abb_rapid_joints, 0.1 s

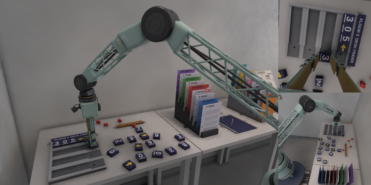R joints -26 52 78 -1 52 -49, 864 401 59, -1 -2 -100, 97 -25 0, 49. Torso joints 16. Base. Camera -17 749 639, 75 -58 -31, -61 -79 0
MoveAbsJ [-26.0,51.7,77.6,-1.1,51.5,-48.9], vmax, fine, tool0;
g_MoveTo 48.5;
Set_torso [16.2];
Set_base [0.0,0.0,0.0];

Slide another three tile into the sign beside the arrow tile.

MoveAbsJ [-25.8,52.2,78.4,-0.1,49.4,-49.0], vmax, fine, tool0;
g_MoveTo 39.2;
Set_base [0.0,0.1,0.0];
